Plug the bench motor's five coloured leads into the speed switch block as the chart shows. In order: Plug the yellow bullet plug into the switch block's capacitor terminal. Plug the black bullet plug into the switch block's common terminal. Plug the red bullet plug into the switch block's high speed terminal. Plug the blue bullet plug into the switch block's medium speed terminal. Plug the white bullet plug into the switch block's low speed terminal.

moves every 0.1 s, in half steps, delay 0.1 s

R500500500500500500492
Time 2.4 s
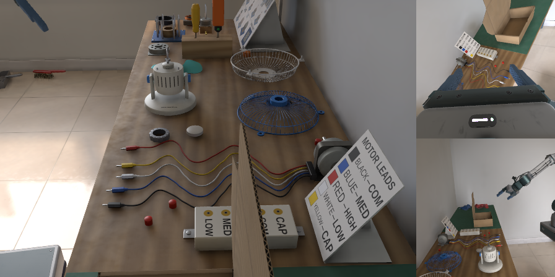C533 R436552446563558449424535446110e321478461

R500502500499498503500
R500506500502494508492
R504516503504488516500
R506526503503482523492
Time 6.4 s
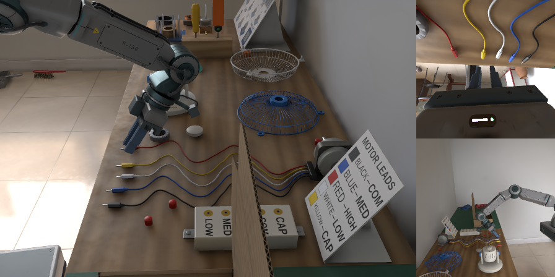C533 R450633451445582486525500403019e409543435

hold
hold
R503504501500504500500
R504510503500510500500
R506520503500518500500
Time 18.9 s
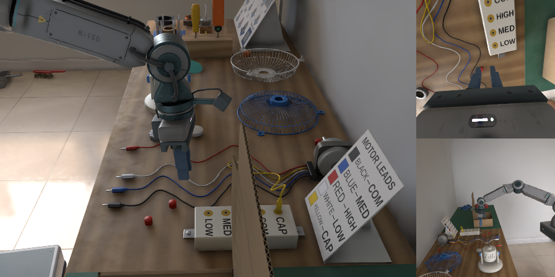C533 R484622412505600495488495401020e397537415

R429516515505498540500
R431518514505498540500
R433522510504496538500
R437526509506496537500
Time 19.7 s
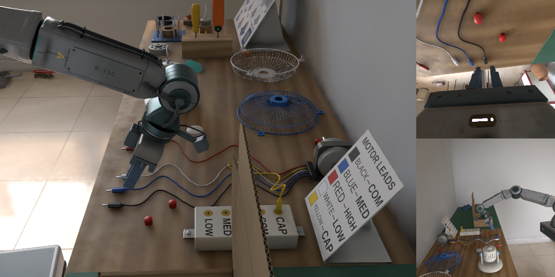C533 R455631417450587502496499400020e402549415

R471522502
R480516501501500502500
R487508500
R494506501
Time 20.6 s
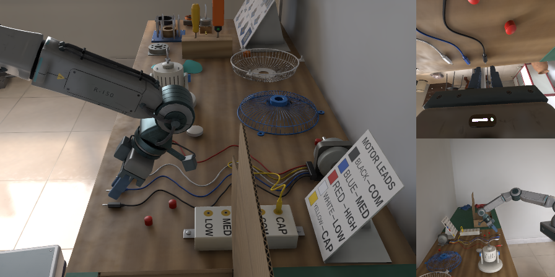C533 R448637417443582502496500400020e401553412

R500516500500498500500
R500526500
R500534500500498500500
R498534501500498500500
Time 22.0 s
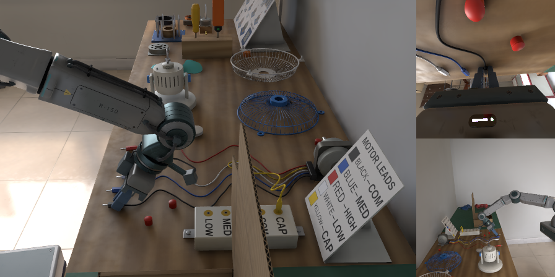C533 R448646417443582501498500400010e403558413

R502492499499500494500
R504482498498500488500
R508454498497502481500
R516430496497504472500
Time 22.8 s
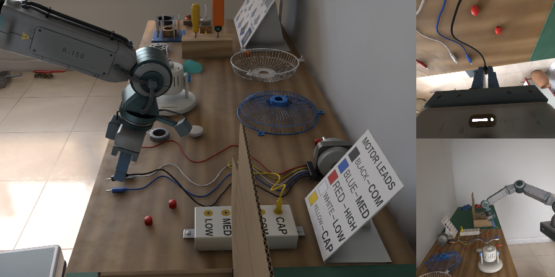C533 R453623415469595499494497400010e392537407

R543406491497504468500
R555412489497504468500
R568426487496504471500
R577442484495504469500
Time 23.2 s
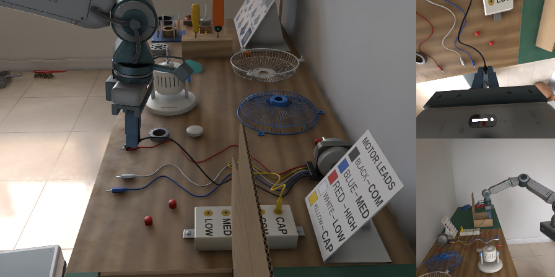C533 R462605414489599497491496400010e384523409

R587460481497504468500
R591472479497504468500
R594486480495502469500e522526504
R594492482494502467500
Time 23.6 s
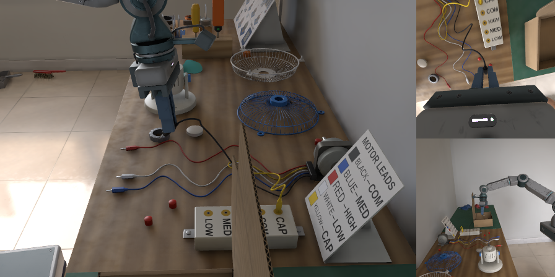C533 R480595410512599494487495401010e386524411

R594496480496504466500
R594498482497504468500
R592506481497504468500
R590518482494504467500
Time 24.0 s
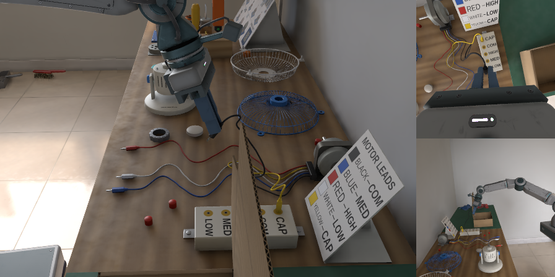C533 R503594405537592490483496402010e393531413

R581538482494504467500
R571556485496504466500
R555572489496504466500
R535580493495504469500
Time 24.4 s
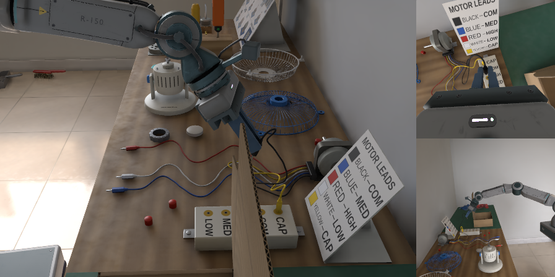C533 R518601402555582486479497402010e399540415

R516578496496504471500e503508501
R504568500497504472500e508492519
R498552501497502477500e516480543
R496534502496502484500e518482547
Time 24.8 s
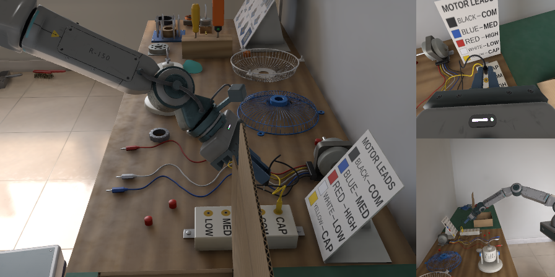C533 R523616400572567481476498403010e400542416

R493532504500500491500e508498520
R492532502501500493500
R496522497500502491500
R503510496500502491500
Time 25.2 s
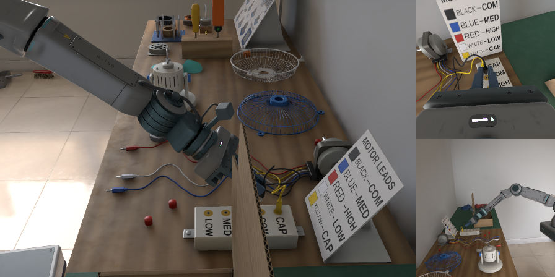C533 R522625401577560480475499403010e402542419

R503512501
R501512502
hold
R499502498
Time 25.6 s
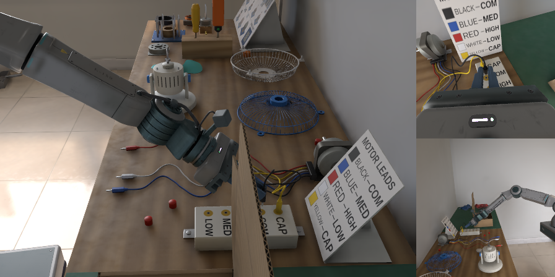C533 R522627401579558479475500403010e400547414

hold
R500502500
hold
hold
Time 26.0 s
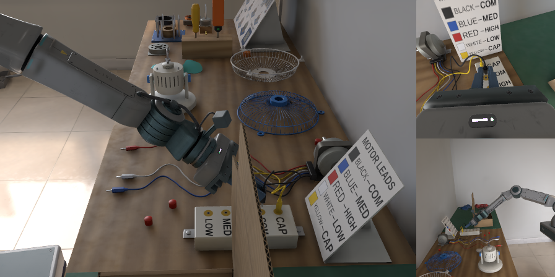C533 R522627401579558479475500403010e400547413

R499506503
R498512505
R497516504
R498516501
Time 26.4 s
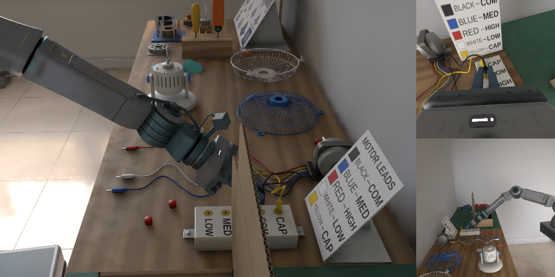C533 R522629401579558479475500403010e401548413

R500512500
R500510500
R500510500
R500508500
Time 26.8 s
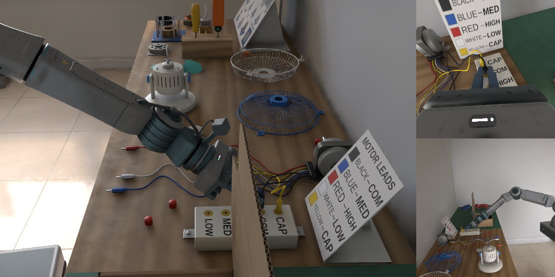C533 R522631402579558479475500403010e401550412

hold
R500504500500500500500
hold
hold
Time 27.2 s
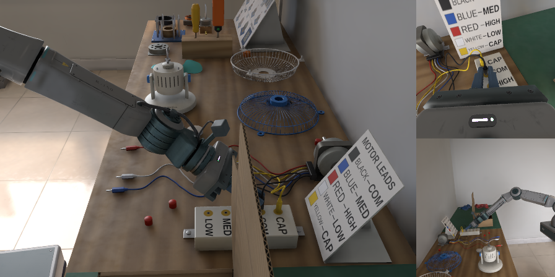C533 R522632402579557479475500403010e401551412

R500512500
R500518500
R500522500
R500524500
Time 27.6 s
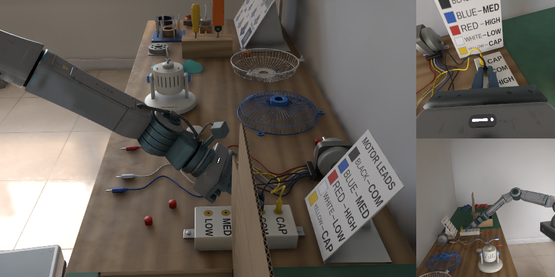C533 R522633402580557479475500403010e401553411

R500528500
R500532500
hold
hold
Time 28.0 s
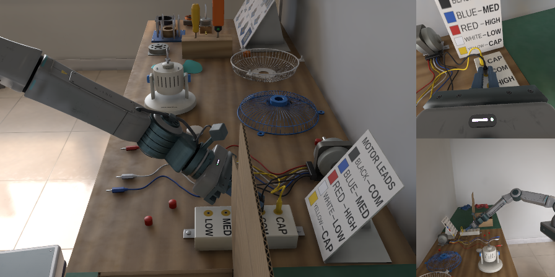C533 R522634402581555479475500403010e400555410

hold
hold
R500514500
R500504500
R500500500
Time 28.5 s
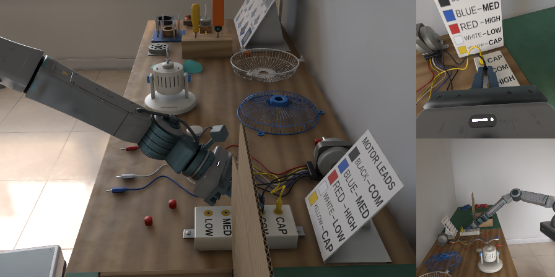C533 R522635401580556479475500403010e401555410

R498496501
hold
hold
hold
R498498501
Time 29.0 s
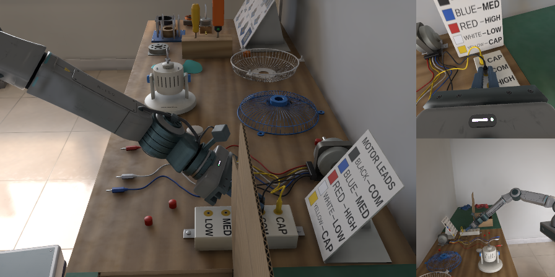C533 R522635401579557479475500403010e401553411

hold
hold
hold
R500500500
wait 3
R500500500500500500510
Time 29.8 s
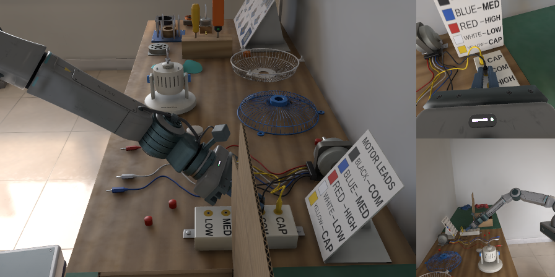C533 R522635401579557479475500403010e401553411

hold
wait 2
R498498501
R494492501
R488488502500500504500
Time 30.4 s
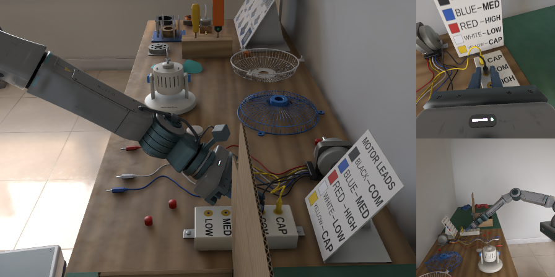C533 R522635402579557479475500403020e401553411

R477482508502498512500
R470476516501496520500
R467472515501496520500e513420581
R473478512501498515500e510440570
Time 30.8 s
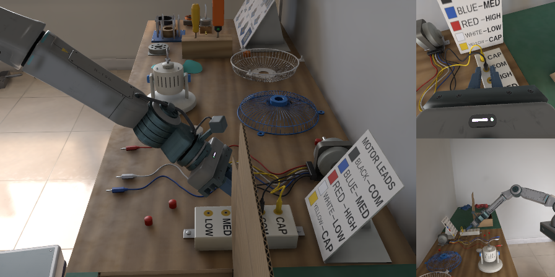C533 R518632403576562481476499403020e401543418

R480484508501498511500e501464540
R482490509500500509500e490482498
R481490510501500511500e480492466
R481488508501498511500e479494461
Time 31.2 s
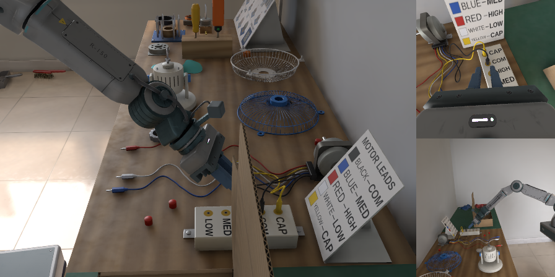C533 R513627406569570482478497402020e402534426

R483490511501498511500e481496469
R482490514500498509500
R477490517500498513500
R462484536501496524500
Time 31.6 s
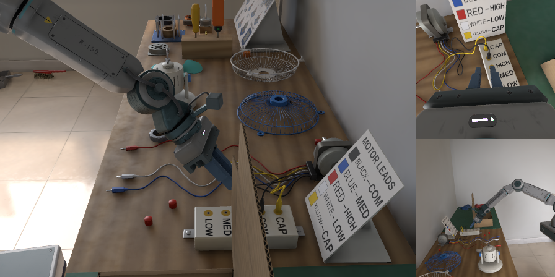C533 R509624408564575483480496402020e398532420

R448486555503494532500
R442492569503492537500
R445498576503492539500
R450502576503494539500
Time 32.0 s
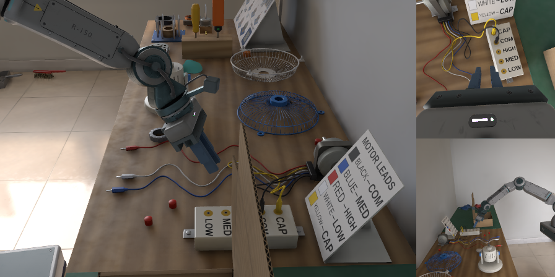C533 R499622418547587487485494401020e394529418

R451506578503494539500
R450506576503494539500
R452506577503492539500
R453504574503492539500
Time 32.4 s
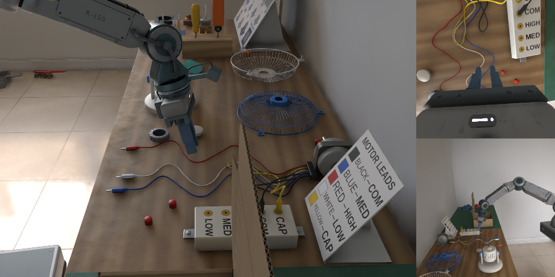C533 R488622435520597491492492401020e397529423

R452506575503494539500
R452506575503494539500
R452506575503494539500e531536538
R451508574503494539500
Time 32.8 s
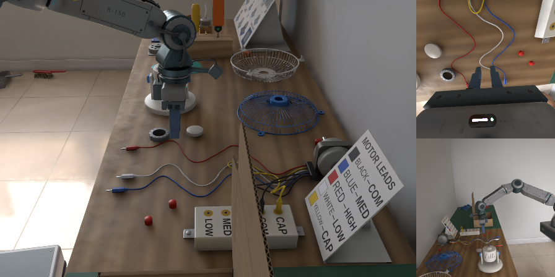C533 R477623451492599493500493400020e404533431

R448512568503494539500
R440520559503492539500
R437528544502492538500
R441534529503494535500
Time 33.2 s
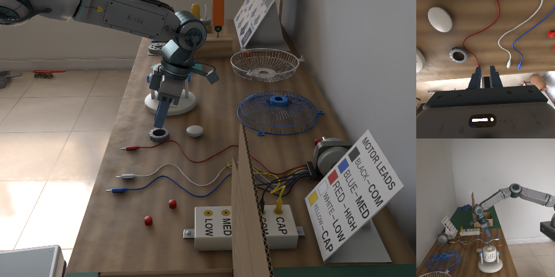C533 R466626466463593494507496400020e410542440

R445534516503496532500
R454532506502496521500
R463528499500498509500
R473520496499500503500
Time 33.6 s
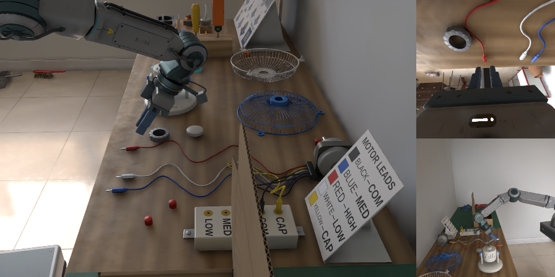C533 R455633471445583494511500401020e413549442

R483514498
R491508500
hold
R499500498
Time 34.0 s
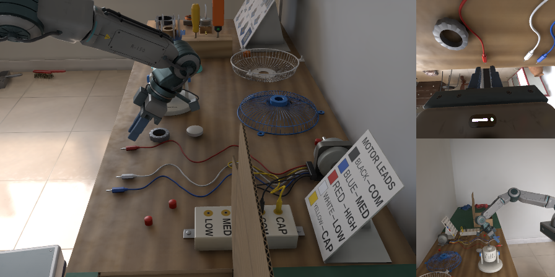C533 R450637470443582493511500401020e412549440

hold
hold
R500500500
R498508501
R498516501
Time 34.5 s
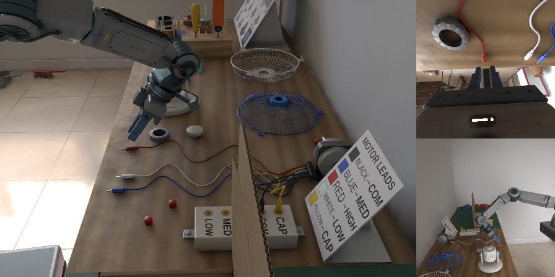C533 R449637470443582493511500401020e412549440

R498526501
R498534501
R498532501
R498524501
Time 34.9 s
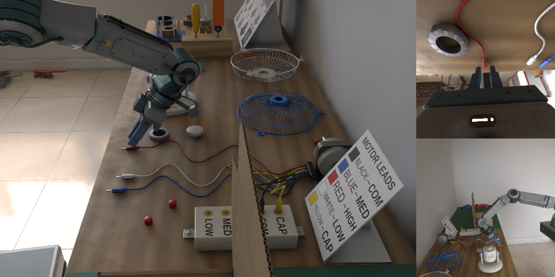C533 R449642470443582493511500401020e413552440

R500514500
R500508500
hold
R500502500500500500480
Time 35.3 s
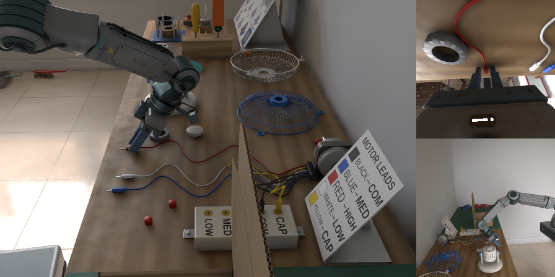C533 R449646470443582493511500401020e414554440

hold
hold
hold
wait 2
R501494497499502494500
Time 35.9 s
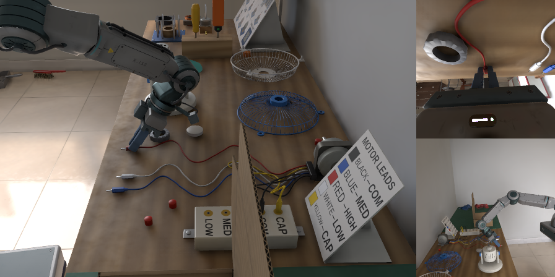C533 R449646471443582493511500401010e414554440

R505482493500502487500
R511456487500504478500
R518432479498506470500e463418465
R525412471498506467500e454410463
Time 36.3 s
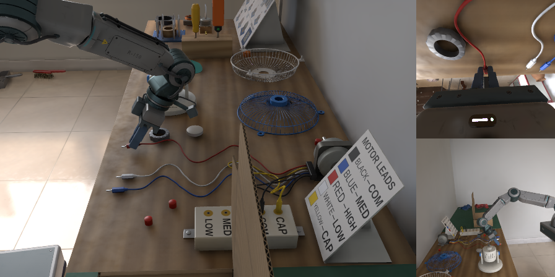C533 R450641469451587494509498400010e411547437

R533404464498506467500e450412470
R543408457497506465500
R549418452497506465500
R557432441498506467500
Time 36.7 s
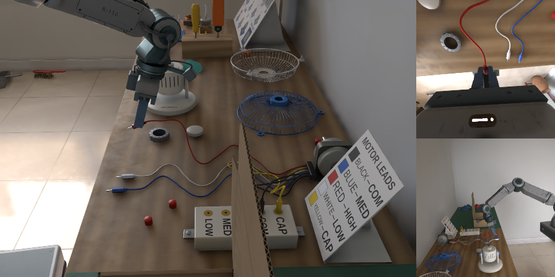C533 R456624463471596494504495400010e400528430

R563444435498506467500
R567460431497506465500
R569472430497506465500
R570484427497506465500
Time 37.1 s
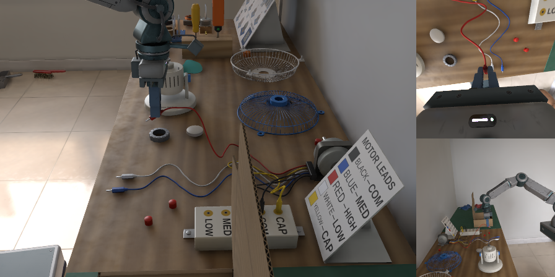C533 R471610448499600493498493400010e393520426

R569492425497506465500
R570494427497506465500
R570494427497506465500
R570496427497508465500
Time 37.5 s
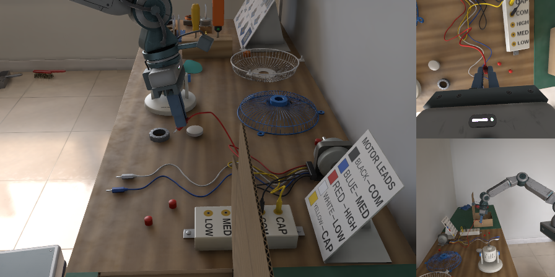C533 R486607432524597491491493401010e390520421

R570498427497508465500e501522477
R569502430497506465500e504526478
R566510429497506463500e509528482
R562524433497506463500
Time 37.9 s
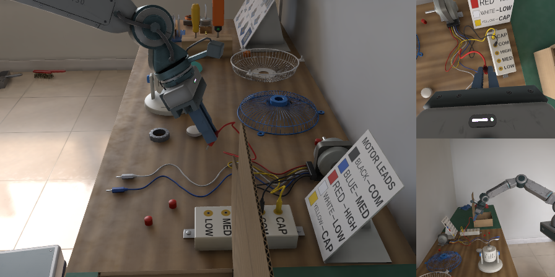C533 R501606416547587487484494401010e391525416

R553538442498506467500
R533536464498504474500
R515528485498502483500
R507522496498502488500
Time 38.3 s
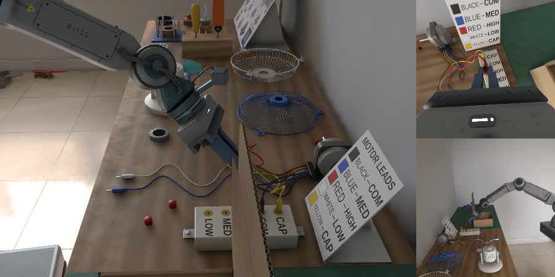C533 R512613403566574483479496402010e394531415

R506522494499504489500
R503522492500502491500e512502519
R503520492500502491500e501516486
R500526491499504489500e496530462
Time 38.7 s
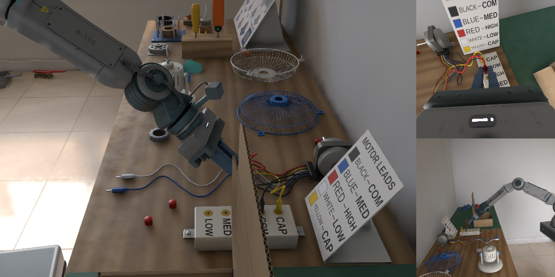C533 R513617403571568482478497403010e397530421

R501530497500502487500e489538449
R500528500500502482500e483550437
R501522497501502484500e483550441
R502518499500500491500e490540460
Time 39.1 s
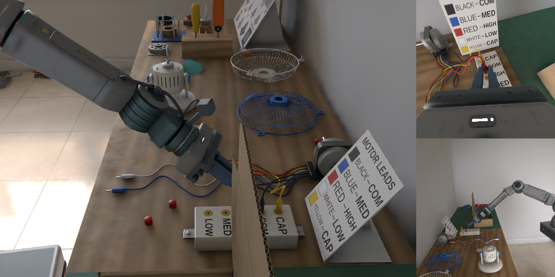C533 R513624401577561480475499403010e395538411

R502516499498500496500e497526481
R500512500
R500506500
R500502500
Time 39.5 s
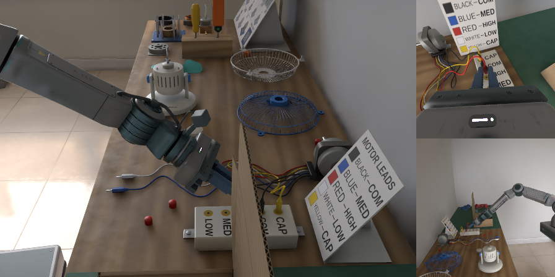C533 R513627401579557479475500403010e394544406

R500502500
hold
hold
R498506501
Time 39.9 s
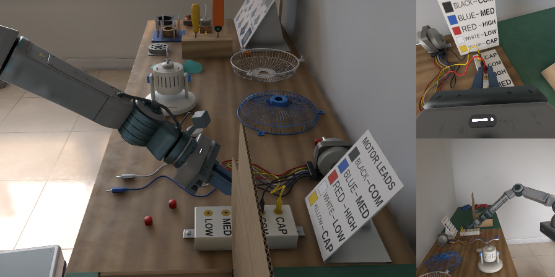C533 R513627401579557479475500403010e394545406

R498512501
R500516500
R500514500
R501514502
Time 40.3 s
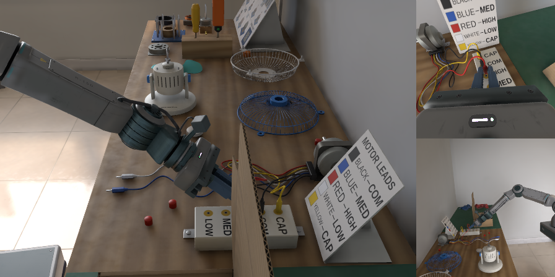C533 R513630401579558479475500403010e394546405

R500512500
R500510500
R498506501
R500506500
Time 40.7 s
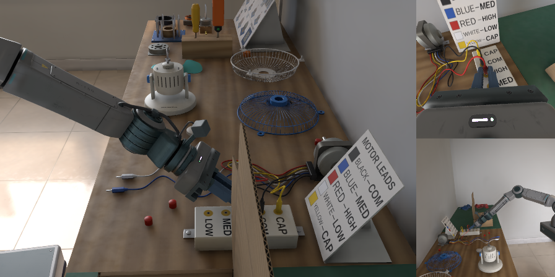C533 R513632402579557479475500403010e395549404

hold
hold
R500510500
R499516498
R499522498
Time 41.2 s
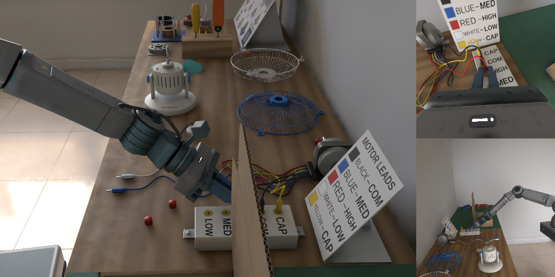C533 R513632402579557479475500403010e395549404

R499528498
R499526498
R499530498
hold
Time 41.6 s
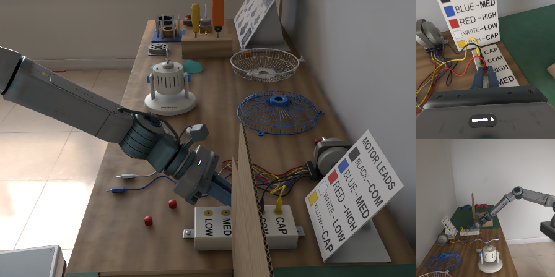C533 R513634402580556479475500403010e394552403

hold
R500532500
R500534500
R500534500
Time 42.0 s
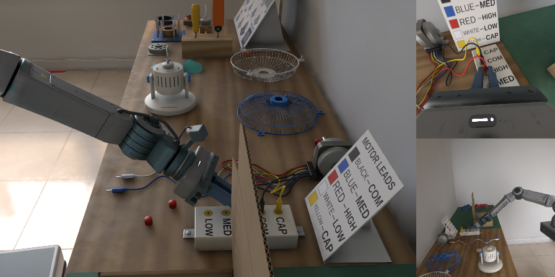C533 R513634402581555479475500403010e394553403

R499530498
hold
hold
R499518498
